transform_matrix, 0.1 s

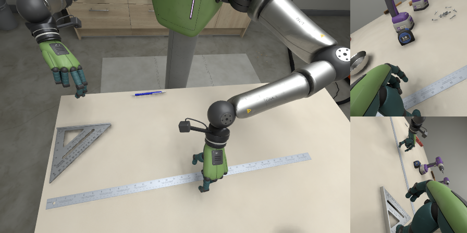R 578 -117 144, 41 9 -91, 13 98 15, 60, tips 15 10 124, 24 84 125, 7 84 125, -10 40 66, -22 39 59. L 591 352 37, 14 -14 -98, -78 -63 -2, 44, tips 15 -7 120, 15 -88 122, 6 -44 70, -10 -40 62, -21 -40 56. Camera 758 295 604, -48 -16 -86, -47 88 10
right matrix: -0.901 0.133 0.413 0.578 0.184 0.979 0.087 -0.117 -0.393 0.155 -0.906 0.144; gripper: 0.060; thumb: 0.015 0.010 0.124; index: 0.024 0.084 0.125; middle: 0.007 0.084 0.125; ring: -0.010 0.040 0.066; little: -0.022 0.039 0.059
left matrix: 0.613 -0.777 0.139 0.591 -0.765 -0.629 -0.140 0.352 0.196 -0.021 -0.980 0.037; gripper: 0.044; thumb: 0.015 -0.007 0.120; index: 0.015 -0.088 0.122; middle: 0.006 -0.044 0.070; ring: -0.010 -0.040 0.062; little: -0.021 -0.040 0.056

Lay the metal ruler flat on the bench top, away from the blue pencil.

right matrix: -0.901 0.135 0.412 0.578 0.185 0.979 0.084 -0.117 -0.392 0.152 -0.907 0.144; gripper: 0.059; thumb: 0.015 0.009 0.124; middle: 0.007 0.085 0.125; ring: -0.010 0.040 0.065; little: -0.021 0.039 0.059
left matrix: 0.617 -0.756 0.219 0.568 -0.768 -0.639 -0.043 0.368 0.172 -0.142 -0.975 0.075; gripper: 0.048; thumb: 0.017 -0.004 0.124; index: 0.015 -0.089 0.125; middle: 0.006 -0.044 0.074; ring: -0.010 -0.040 0.065; little: -0.022 -0.040 0.058
